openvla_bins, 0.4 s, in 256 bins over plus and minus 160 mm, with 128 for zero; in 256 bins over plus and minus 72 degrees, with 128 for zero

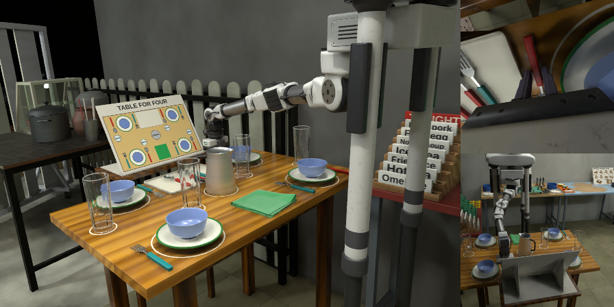R -57 48 1576, 5 96 26, 71 -22 67, 22. Base. Camera 1216, -5 -96 -27

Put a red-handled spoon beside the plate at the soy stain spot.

116 104 105 128 128 128 51 128 128 128
